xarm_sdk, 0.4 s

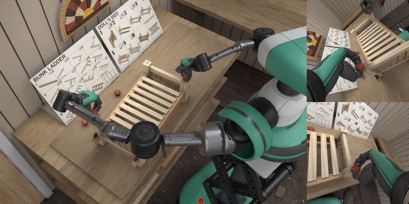R 446 9 214, 0 1 -100, 94 -34 0, 24, tips 15 25 124, 25 63 126, 5 64 124, -10 43 56, -22 42 51. L 518 475 277, 2 -1 -100, -34 94 -1, 24, tips 14 -25 124, 25 -64 125, 6 -64 125, -10 -43 56, -22 -42 51. Base. Camera -172 722 1320, 44 -37 -82, -64 -77 0
right.set_servo_cartesian([445.7, 8.6, 214.0, -179.9, -0.7, 70.0])
right.set_gripper_position(211)
right.move_thumb(14.7, 24.8, 123.9)
right.move_index(24.7, 62.9, 125.8)
right.move_middle(5.3, 64.5, 124.3)
right.move_ring(-9.7, 43.3, 55.5)
right.move_little(-21.9, 41.7, 50.6)
left.set_servo_cartesian([518.4, 475.1, 277.5, -179.4, 0.7, -160.4])
left.set_gripper_position(210)
left.move_thumb(14.4, -25.2, 123.6)
left.move_index(24.6, -63.9, 125.0)
left.move_middle(6.3, -64.0, 124.8)
left.move_ring(-10.1, -43.3, 55.8)
left.move_little(-21.8, -41.9, 50.9)
base.move(0.0, 0.0, 0.0)

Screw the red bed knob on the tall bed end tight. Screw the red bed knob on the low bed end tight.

right.set_servo_cartesian([446.4, 8.3, 213.7, -179.8, -0.3, 87.2])
right.set_gripper_position(223)
right.move_thumb(14.6, 23.3, 124.0)
right.move_index(24.6, 64.1, 125.9)
right.move_middle(5.2, 66.0, 124.5)
right.move_ring(-9.8, 43.5, 55.3)
right.move_little(-21.5, 41.7, 50.6)
left.set_servo_cartesian([519.1, 476.4, 277.9, -180.0, 0.1, -143.0])
left.set_gripper_position(222)
left.move_thumb(14.3, -23.8, 123.7)
left.move_index(24.7, -65.2, 125.1)
left.move_middle(6.5, -65.4, 125.0)
left.move_ring(-10.4, -42.8, 55.8)
left.move_little(-21.3, -41.5, 51.7)
base.move(-0.2, 0.2, 0.0)
